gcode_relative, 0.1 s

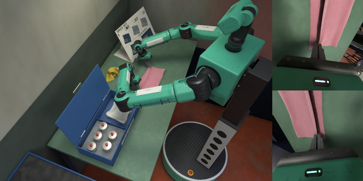R 612 -67 873, -47 -18 -86, 81 29 -50, 2. L 518 179 873, -48 -17 -86, -81 -29 50, 2. Base. Camera -140 946 2135, 41 -46 -78, -75 -66 -1

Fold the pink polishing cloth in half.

T1 G91 G1 X0.0 Y0.0 Z0.0 A0.0 B0.0 C0.0 S22.1
T2 G91 G1 X0.0 Y0.0 Z0.0 A0.0 B0.0 C0.0 S22.1
